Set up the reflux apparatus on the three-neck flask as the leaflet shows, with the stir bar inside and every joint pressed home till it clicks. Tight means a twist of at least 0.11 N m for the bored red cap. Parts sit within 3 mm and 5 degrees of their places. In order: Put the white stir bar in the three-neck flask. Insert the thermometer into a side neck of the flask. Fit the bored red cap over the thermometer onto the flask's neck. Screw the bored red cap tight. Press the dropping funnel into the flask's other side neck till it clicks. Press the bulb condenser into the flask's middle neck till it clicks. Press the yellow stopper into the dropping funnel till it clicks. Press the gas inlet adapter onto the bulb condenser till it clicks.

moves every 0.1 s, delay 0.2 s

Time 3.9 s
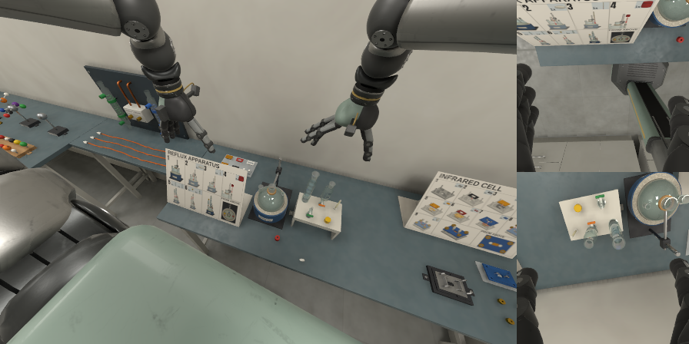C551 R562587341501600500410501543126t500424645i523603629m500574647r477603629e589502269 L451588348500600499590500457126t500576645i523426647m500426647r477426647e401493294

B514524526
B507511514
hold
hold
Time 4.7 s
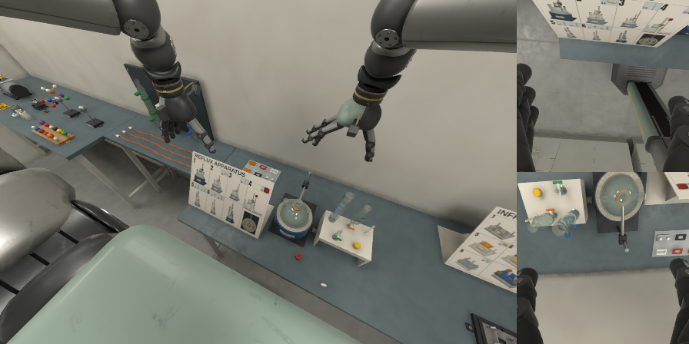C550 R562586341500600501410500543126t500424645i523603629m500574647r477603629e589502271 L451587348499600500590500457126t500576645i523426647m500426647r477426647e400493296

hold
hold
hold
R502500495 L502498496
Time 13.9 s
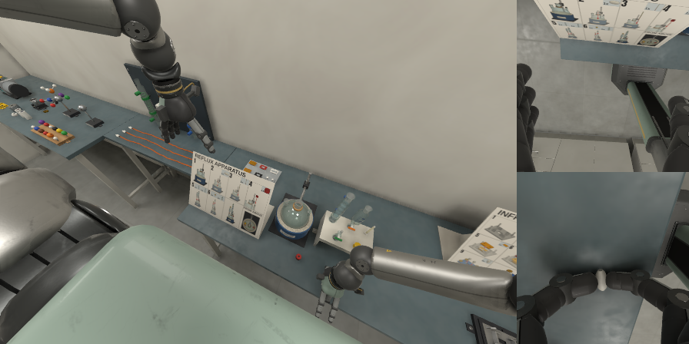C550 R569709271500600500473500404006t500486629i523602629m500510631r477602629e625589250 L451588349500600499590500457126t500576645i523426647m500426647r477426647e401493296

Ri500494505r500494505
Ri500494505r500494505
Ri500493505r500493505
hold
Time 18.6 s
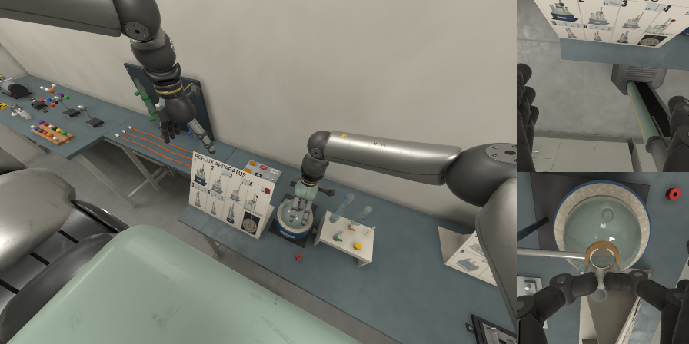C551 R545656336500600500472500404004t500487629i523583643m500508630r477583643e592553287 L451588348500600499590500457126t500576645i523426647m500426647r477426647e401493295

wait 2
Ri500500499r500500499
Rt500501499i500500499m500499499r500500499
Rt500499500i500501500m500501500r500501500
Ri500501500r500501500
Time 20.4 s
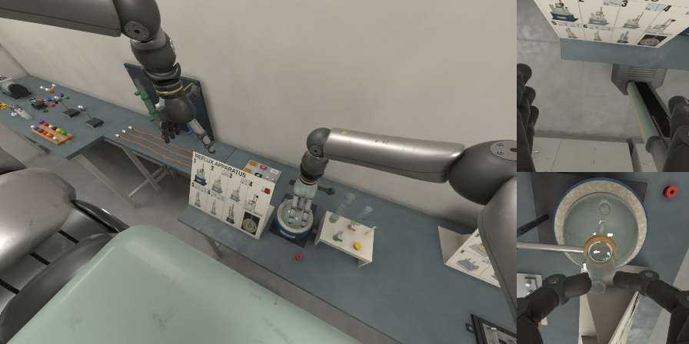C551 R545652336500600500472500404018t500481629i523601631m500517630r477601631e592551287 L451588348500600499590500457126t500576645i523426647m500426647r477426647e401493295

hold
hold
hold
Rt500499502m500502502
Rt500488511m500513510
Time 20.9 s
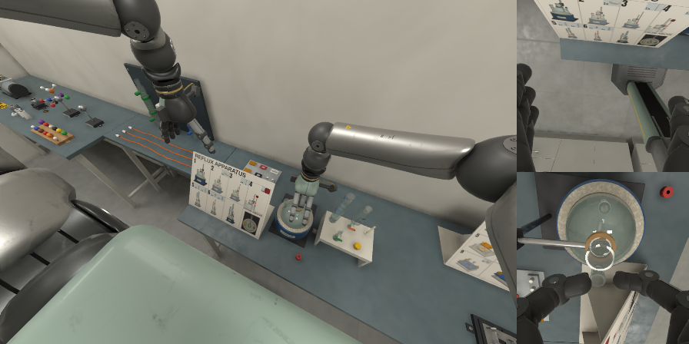C551 R545649336500600500472500404018t500481629i523602629m500517630r477602629e592549287 L451588348500600499590500457126t500576645i523426647m500426647r477426647e401493295

R500499498t500469519m500533518
Rt500451516m500549515
Rt500454507m500545506
Rm500529499
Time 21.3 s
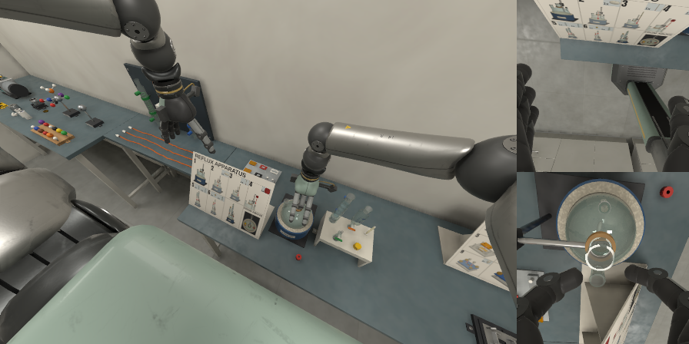C551 R545649336500600500472500404053t500465642i523602629m500536645r477602629e592549287 L451588348500600499590500457126t500576645i523426647m500426647r477426647e401493295

Rt500484497
Rt500493498
hold
R501499497t500502499m500497500
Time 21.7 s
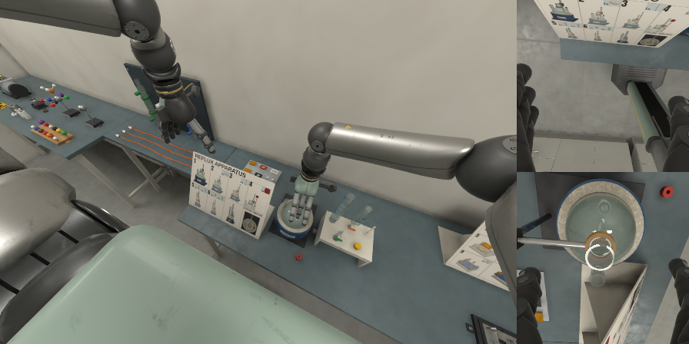C551 R545649336500600500472500404126t500426646i523602629m500573647r477602629e592549287 L451588348500600499590500457126t500576645i523426647m500426647r477426647e401493295

R503498494t500506500m500493500
R505496491t500509500m500490500
R507495488t500510500m500489500
R509494485t500510499m500489499
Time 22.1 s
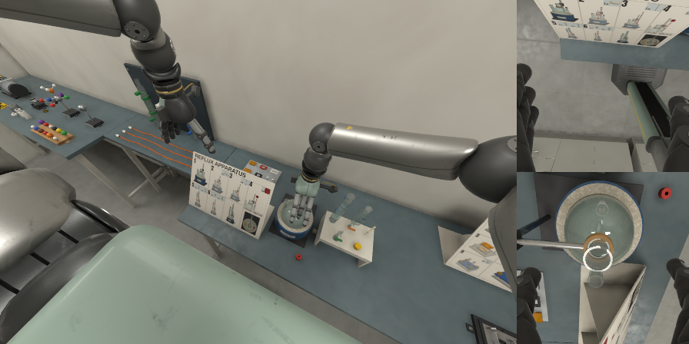C551 R545648335500600500472500404122t500429645i523602629m500569647r477602629e593549286 L451588348500600499590500457126t500576645i523426647m500426647r477426647e401493295

R512493482500501501500t500508499m500489499
R514493479t500506500m500489500
R515492478500501502500t500506500m500489500
R517492477500501502500t500507500m500489501
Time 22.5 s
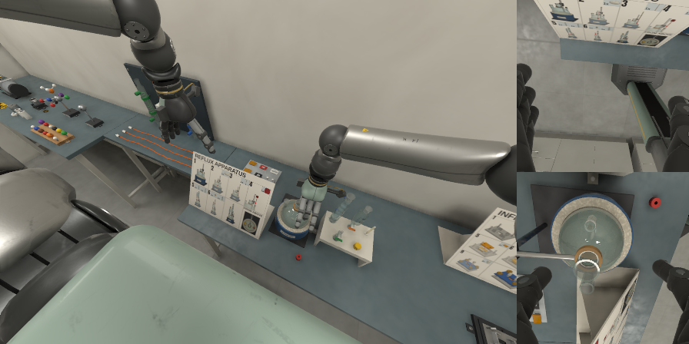C551 R550646328499600500471500404098t500440645i523602629m500555646r477602629e600547283 L451588348500600499590500457126t500576645i523426647m500426647r477426647e401493295

R519492476499502502500t500508499m500488500
R519493476499502502500t500509500m500488500
R519493476500502502500t500509500m500488500e524494479
R520493477500502502500t500509500m500489500
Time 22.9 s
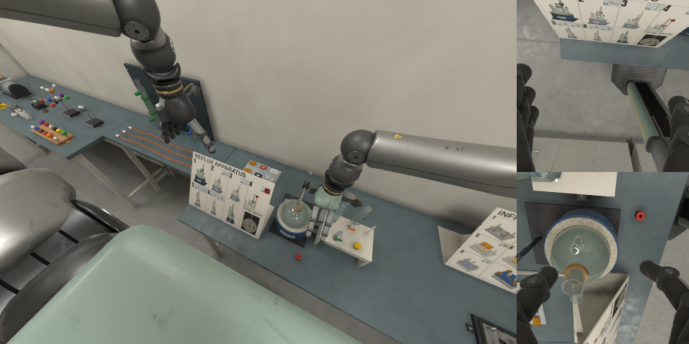C551 R557643319496600500469499405078t500447645i523602629m500542647r477602629e611546276 L451588348500600499590500457126t500576645i523426647m500426647r477426647e401493295

R522494478499502502500t500509500m500488500
R523495479499502502500t500509500m500488500
R524496479500502502500t500509500m500488500
R525496480500502502500t500510500m500495500
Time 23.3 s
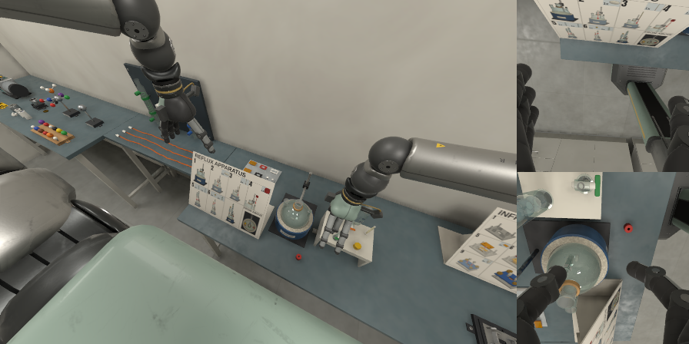C550 R566640310493600500466497406056t500456645i523602629m500529647r477602629e622543266 L451588348500600499590500457126t500576645i523426647m500426647r477426647e401493295

R525497482499502502500t500511500m500495500
R526499483499501502500t500512500
R526500486500501502500t500512500
R527501488500502502500t500506500
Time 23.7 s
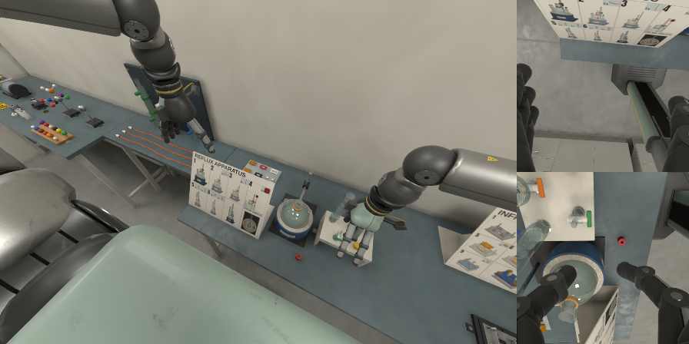C550 R575639303491600500464496407039t500464645i523602629m500522647r477602629e631543254 L451588348500600499590500457126t500576645i523426647m500426647r477426647e401493295

R528503490500502502500t500504499i500499501m500492498r500499501e511501477
R529505494500502502500i500501500m500499500r500501500e509501480
R529507498500502502500t500505500m500501500
R529509501500502502500t500505499i500499500m500497499r500499500
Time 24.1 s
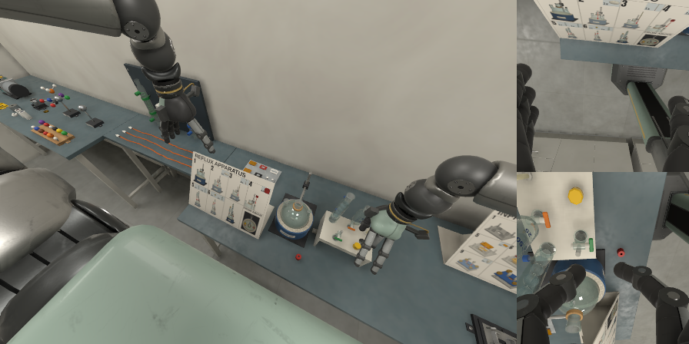C550 R589640298487599500462495408025t500474645i523602629m500517646r477602629e637545242 L451588348500600499590500457126t500576645i523426647m500426647r477426647e401493295

R527511505500502502500t500510497i500496503m500487495r500496503
R525512508t500501500i500501499m500502500r500501499
R523513511500501501500t500501501
R521513513500501502500i500507494m500509503r500507494
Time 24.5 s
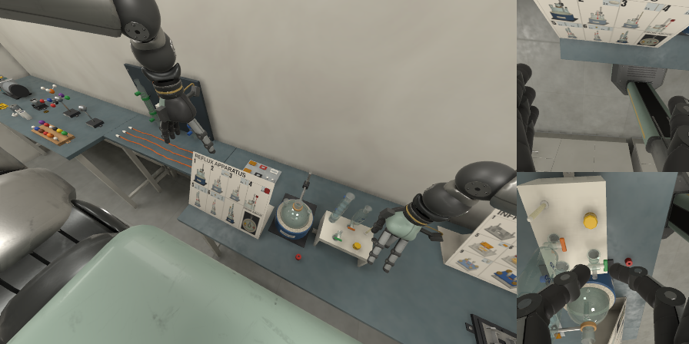C550 R601645299484599500459493409013t500480644i523598633m500511644r477598633e640547236 L451588348500600499590500457126t500576645i523426647m500426647r477426647e401493296

R519514514i500504496r500504496
R518514516501502501500i500503497r500503497
R515514516i500501499r500501499
R512513514
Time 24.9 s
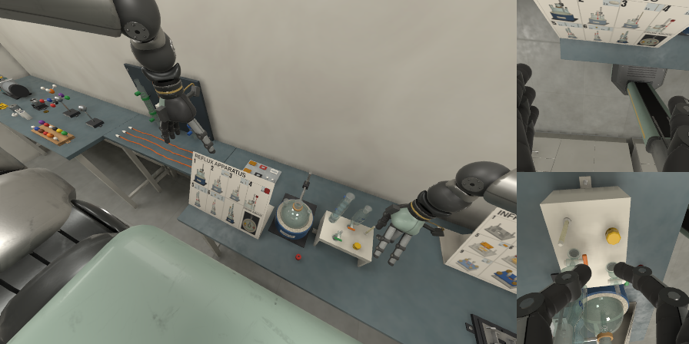C550 R610651306481598500458492410021t500479645i523602630m500519647r477602630e639550238 L451588348500600499590500457126t500576645i523426647m500426647r477426647e401493295

R508511513500500500500
R506509510
R505507507
R503506504
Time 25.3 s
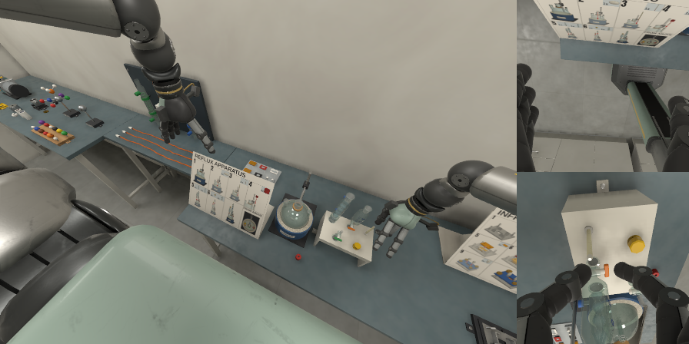C550 R615657312480598500457491410021t500480645i523603629m500519647r477603629e636553244 L451588348500600499590500457126t500576645i523426647m500426647r477426647e400493295

R501508502
R500509500
R500511499
R500511499
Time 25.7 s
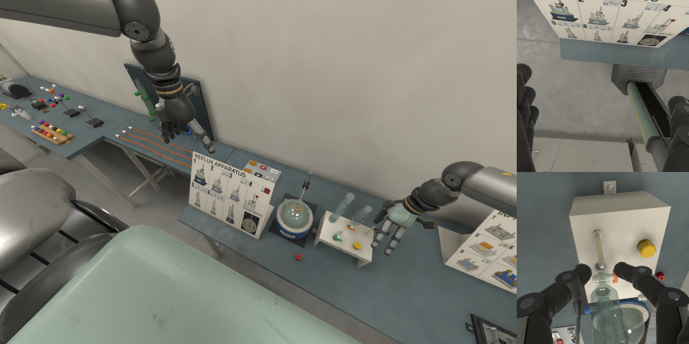C550 R616660314480598500457491410021t500480645i523603629m500519647r477603629e635555247 L451588348500600499590500457126t500576645i523426647m500426647r477426647e401493295

R499509498e497501505
R499505499e497500503
R500501499
hold
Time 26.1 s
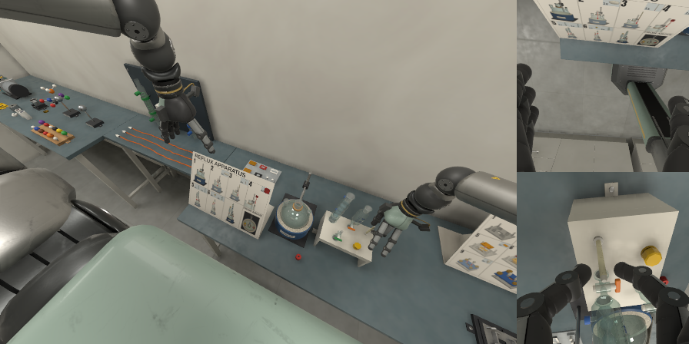C550 R616665314481598500457491410021t500480645i523603629m500519647r477603629e634557249 L451588348500600499590500457126t500576645i523426647m500426647r477426647e400493295

hold
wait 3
R499499500
hold
hold
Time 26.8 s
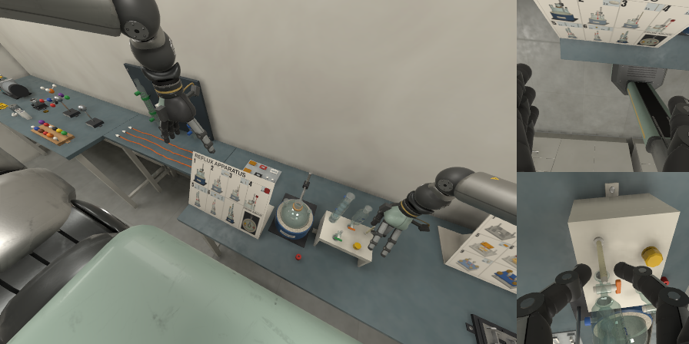C550 R616665314481598500457492410021t500480645i523603629m500519647r477603629e634557249 L451588348500600499590500457126t500576645i523426647m500426647r477426647e401493295

hold
R499499498t500504500m500497500
R499499497t500505500m500495500
Rt500506500m500495500
Rt500506500m500495500
Rt500505500m500495500
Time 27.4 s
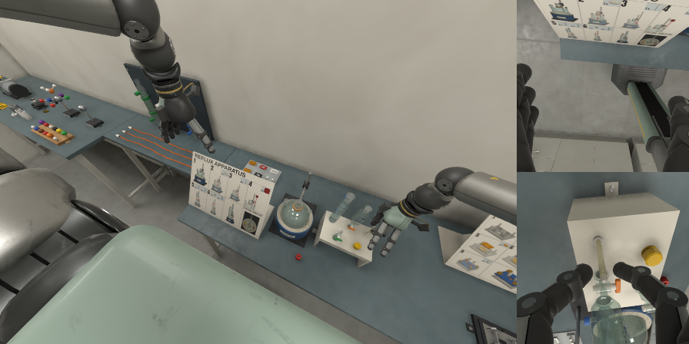C550 R616665314481598500457492410019t500481645i523603629m500518647r477603629e634557249 L451588348500600499590500457126t500576645i523426647m500426647r477426647e401493295

Rt500505500m500495500
Rt500505500m500494500
Rt500505500m500494500
Rt500503499i500499501m500495498r500499501
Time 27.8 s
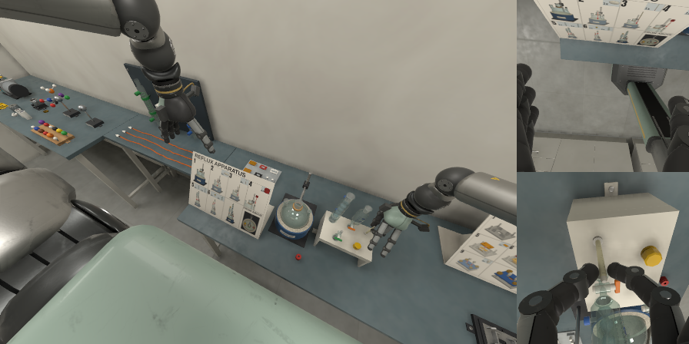C550 R616665314481598500457492410006t500487645i523603629m500511647r477603629e634557249 L451588348500600499590500457126t500576645i523426647m500426647r477426647e401493295

R500498499t500508496i500496503m500486493r500496503
R500491499t500514492i500494505m500478487r500494505
R500482499t500516492i500494505m500477487r500494505
R500473499t500516492i500494505m500477487r500494505
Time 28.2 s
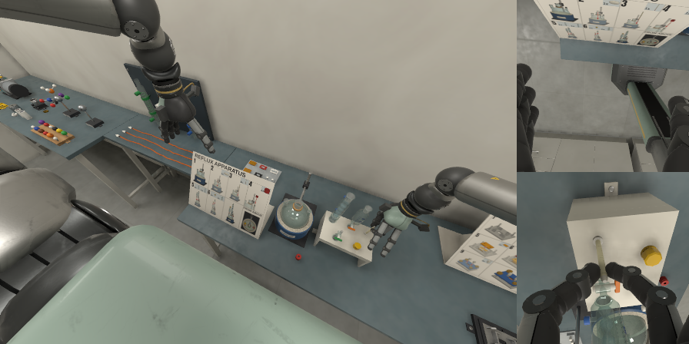C550 R616665314481598500457492410002t500489646i523602630m500509647r477602630e634557249 L451588348500600499590500457126t500576645i523426647m500426647r477426647e401493295

R499468499i500494505r500494505
R499466498i500493505r500493505
R500465498i500493505r500493505
R500465500
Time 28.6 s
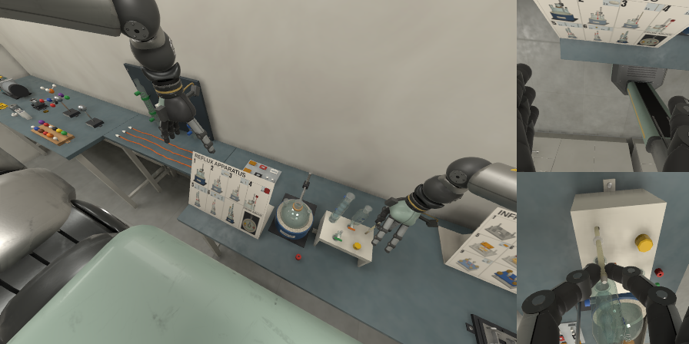C550 R616654314481598500457492410001t500490645i523595636m500508646r477595636e636552246 L451588348500600499590500457126t500576645i523426647m500426647r477426647e400493295

R498465498i500494504r500494504
R491463493
R482462488e500474491
R470464487e497472495
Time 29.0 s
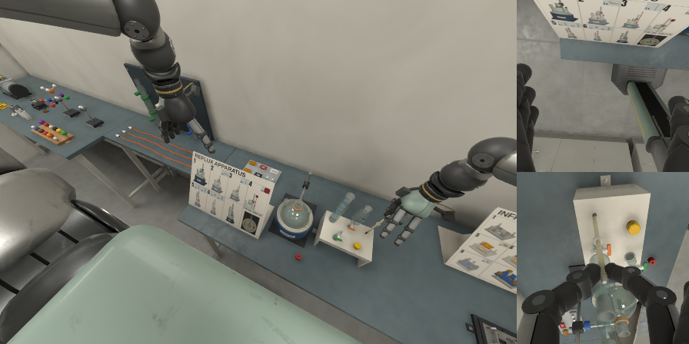C550 R616641314481598500457492410001t500490645i523589640m500508646r477589640e637545243 L451588348500600499590500457126t500576645i523426647m500426647r477426647e401493295

R459467490e495479501
R453473498e491485512
R450478506e486481520
R449483513e481482527
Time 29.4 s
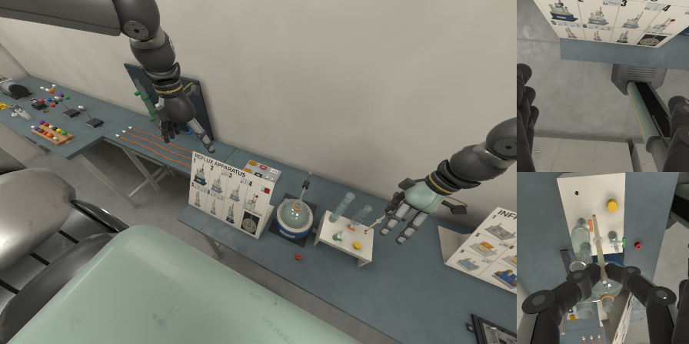C550 R603623310481598501457492410000t500490645i523585642m500508646r477585642e636534240 L451587348500600499590500457126t500576645i523426647m500426647r477426647e400493295

R451486517e479489531
R451489522e476494535
R454492524e473496536
R456495525e470498537
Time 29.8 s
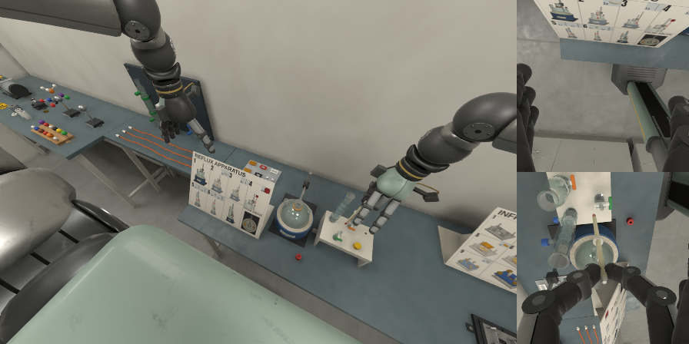C550 R581615315481598500457492410000t500490645i523585642m500508646r477585642e629527250 L451588348500600499590500457126t500576645i523426647m500426647r477426647e401493295

R461499525e470501534
R470505521
R480509515
R491512507
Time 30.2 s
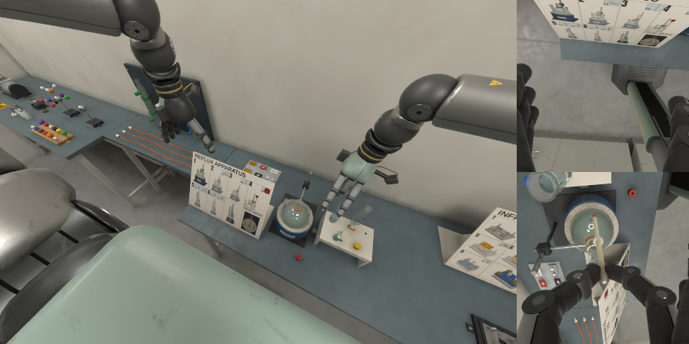C550 R562614326481598500457491410000t500490645i523585642m500508646r477585642e617526265 L451588348500600499590500457126t500576645i523426647m500426647r477426647e401493295

R499513501
R502508498
hold
hold
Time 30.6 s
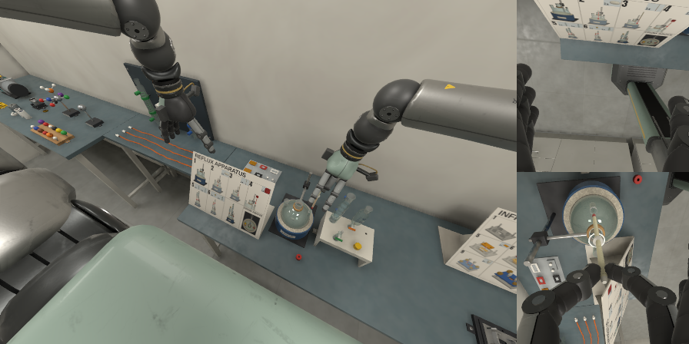C551 R557619331481598500457492410000t500490645i523585642m500508646r477585642e612529271 L451588348500600499590500457126t500576645i523426647m500426647r477426647e401493295

hold
hold
hold
hold
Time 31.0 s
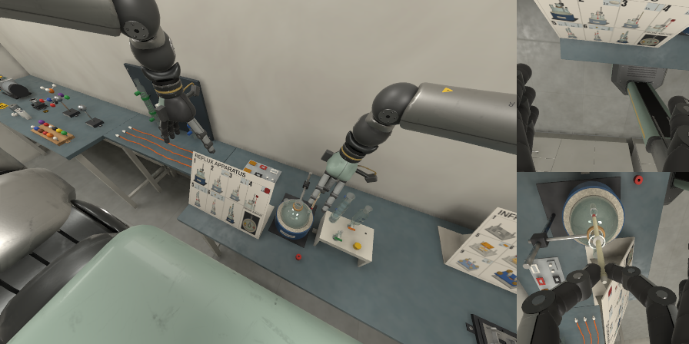C550 R557620331481598500457492410000t500490645i523585642m500508646r477585642e612530271 L451588348500600499590500457126t500576645i523426647m500426647r477426647e401493295

hold
hold
hold
R501499497
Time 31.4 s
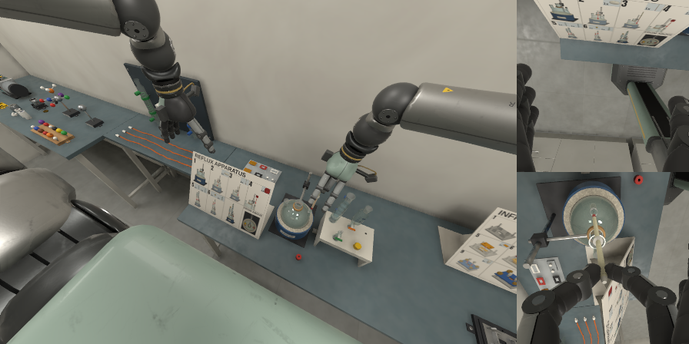C551 R557620331481598500457492410000t500490645i523585642m500508646r477585642e612530271 L451588348500600499590500457126t500576645i523426647m500426647r477426647e401493295

hold
hold
hold
R501500499
R501503499500500501500
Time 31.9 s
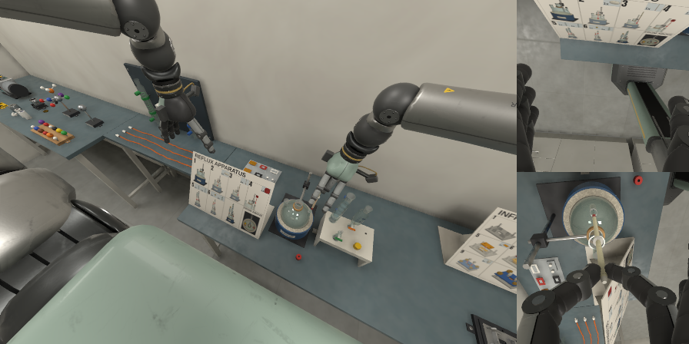C551 R557620331481598500457492410000t500490645i523585642m500508646r477585642e613530271 L451588348500600499590500457126t500576645i523426647m500426647r477426647e401493295

R500505499
R501505499500500501500
R501505499
R501505498
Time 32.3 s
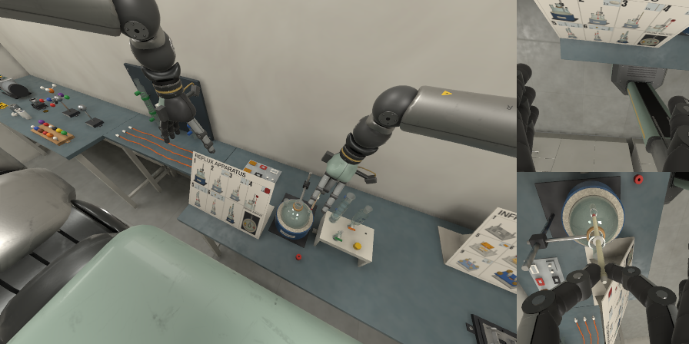C551 R557621331480598500457491410000t500490645i523585642m500508646r477585642e613531271 L451588348500600499590500457126t500576645i523426647m500426647r477426647e401493295

R500505498
R500505498
R500505498
R501505498
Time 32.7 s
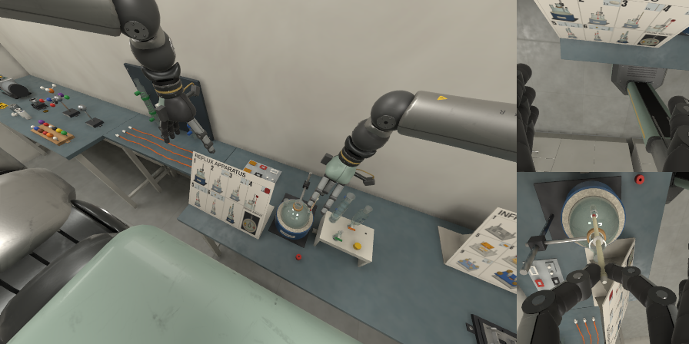C551 R557624331479598500457491410000t500490645i523585642m500508646r477585642e613532271 L451588348500600499590500457126t500576645i523426647m500426647r477426647e401493295

R501504499
R501503499
hold
R500500498
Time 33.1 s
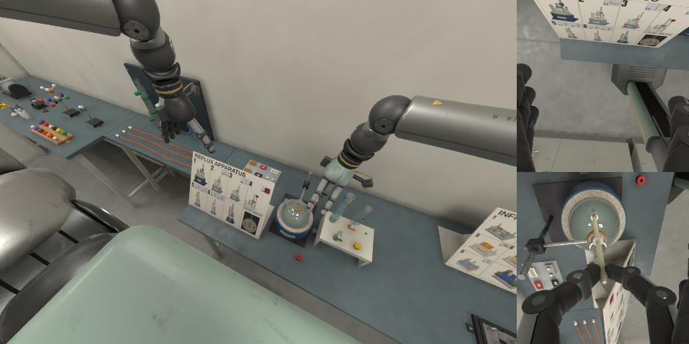C551 R557626331479598500457491410000t500490645i523585642m500508646r477585642e613534272 L451588348500600499590500457126t500576645i523426647m500426647r477426647e401493295

hold
hold
R500506498
R500514498
R501522498
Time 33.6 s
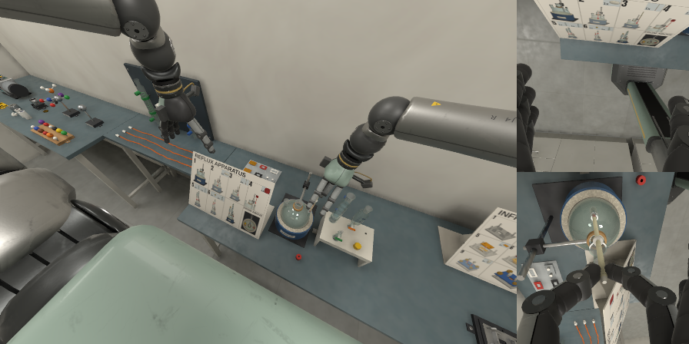C551 R557626331479598500457491410000t500490645i523585642m500508646r477585642e613534272 L451588348500600499590500457126t500576645i523426647m500426647r477426647e401493295

R501527499
R501530498
R501528498e497514505
R500522498
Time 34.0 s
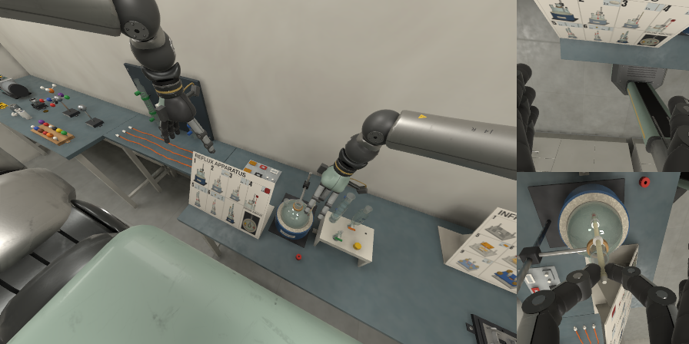C551 R557636331479598500457491410000t500490645i523585642m500508646r477585642e613540273 L451588348500600499590500457126t500576645i523426647m500426647r477426647e401493295

R500514498
R500507498
hold
hold
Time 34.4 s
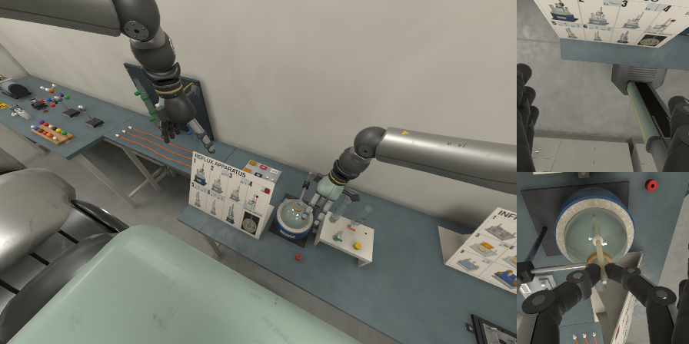C551 R557646331479598500457491410000t500490645i523585642m500508646r477585642e612545275 L451588348500600499590500457126t500576645i523426647m500426647r477426647e401493295

R501499498
Rt500512495m500482492
R501499498500501500500t500504499m500494498
R501499498499502500500t500499500m500501500
hold
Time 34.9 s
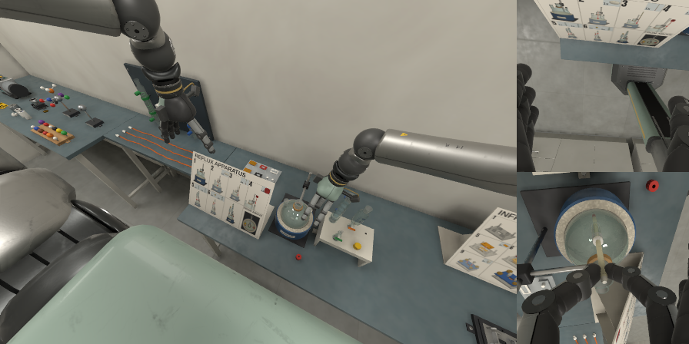C551 R557647331479598500457491410001t500490645i523585642m500509647r477585642e612545275 L451588348500600499590500457126t500576645i523426647m500426647r477426647e401493295

R500498499t500499499m500500499
R500492499m500500499
R500485499t500497500m500502500
R501483497t500493500i500506496m500507500r500506496
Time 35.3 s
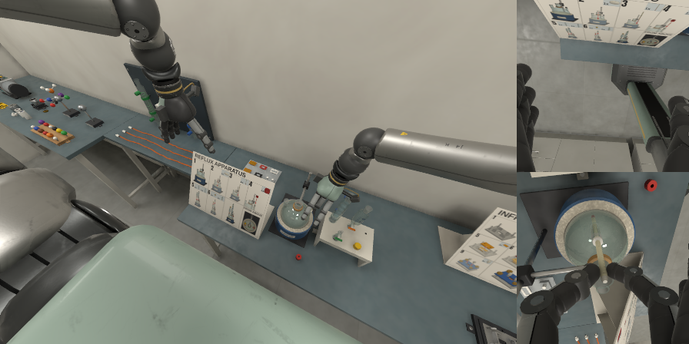C551 R557646331479598499456490411005t500488645i523585642m500511647r477585642e612545275 L451588348500600499590500457126t500576645i523426647m500426647r477426647e401493295

R503485495t500489500i500509494m500510500r500509494
R507492488500501500500t500488500i500509494m500512500r500509494
R509502479500503499500t500489500i500509493m500510500r500509493
R508515471500507498500i500508494m500507500r500508494
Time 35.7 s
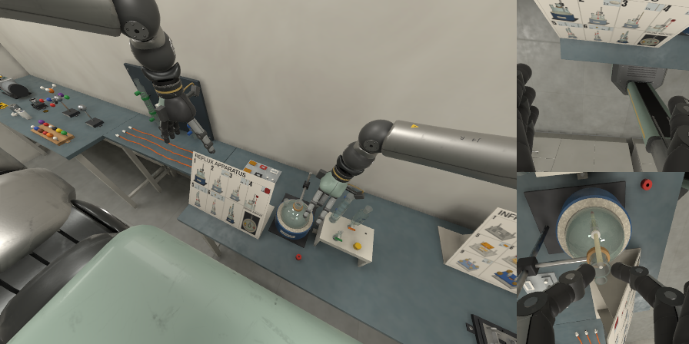C551 R558640330480598500455490411018t500482645i523591639m500517647r477591639e613542273 L451588348500600499590500457126t500576645i523426647m500426647r477426647e401493295

R504526467499510497500i500507494r500507494
R498534467499513496500i500506495r500506495
R493537470499514495500e498520503
R490540472498514495500
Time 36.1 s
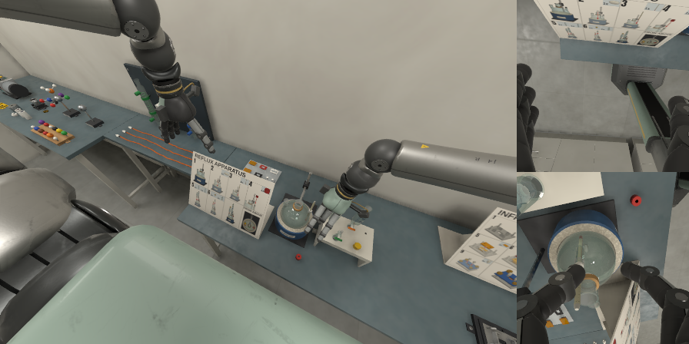C550 R560648318483599501445492417035t500473645i523599632m500526647r477599632e619546268 L451588348500600499590500457126t500576645i523426647m500426647r477426647e401493295

R488542475498513495500i500501499r500501499
R486543477498513495500
R486542479498513496500
R485543479497512496500
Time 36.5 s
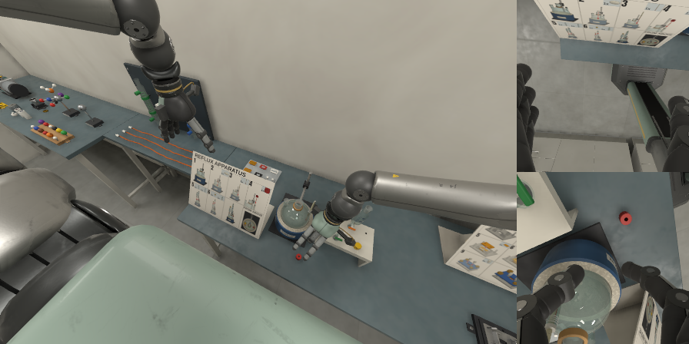C551 R556666307491600501428495431036t500472645i523602630m500526647r477602630e618556271 L451587348500600499590500457126t500576645i523426647m500426647r477426647e401493295

R485543482498511496500
R486539486499507498500
R490533489499504499500e485523503
R495525492e489515502
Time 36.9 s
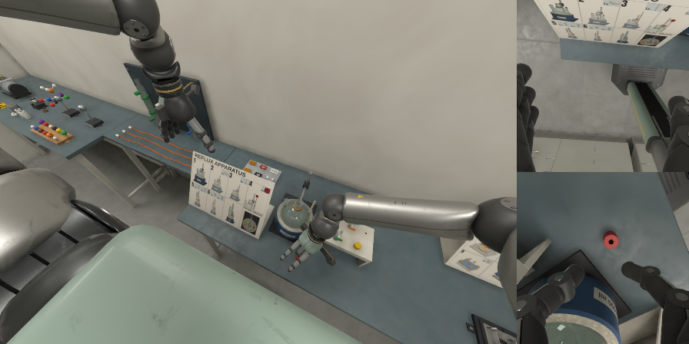C551 R549685299497600499417497444036t500472645i523603629m500526647r477603629e610571275 L451587348500600499590500457126t500576645i523426647m500426647r477426647e401493295

R498516497
R500509498
hold
hold
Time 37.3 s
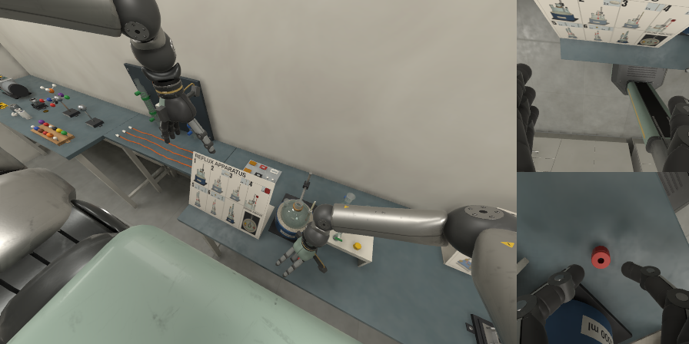C551 R547696297498600498415497447036t500472645i523603629m500526647r477603629e605580276 L451588348500600499590500457126t500576645i523426647m500426647r477426647e401493295

hold
hold
hold
R500499500
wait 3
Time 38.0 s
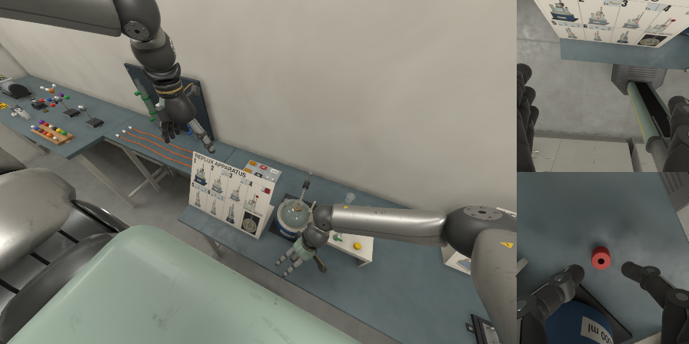C550 R547696297497600498416497446036t500472645i523603629m500526647r477603629e605580276 L451588348500600499590500457126t500576645i523426647m500426647r477426647e401493295

R501504499501500500500
R501510499
R501512498
R500512498
